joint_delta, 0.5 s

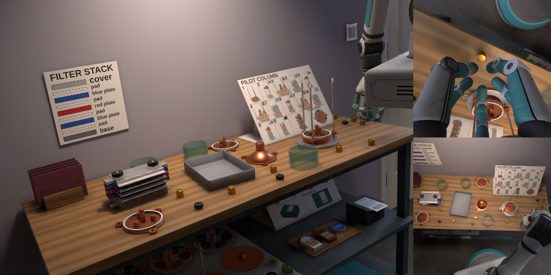R joints 53 44 111 0 26 -95, 349 -385 113, 0 0 -100, 74 67 0, 32, tips 0 -24 146, 23 -7 147, 15 20 147, -14 19 146, -23 -8 147. Torso joints 837. Base. Camera -131 1045 515, 65 -71 -28, -76 -64 -12

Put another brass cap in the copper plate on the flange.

R500529489498480503499t500500500i500500500m500500500r500500500l500500500 B500500500
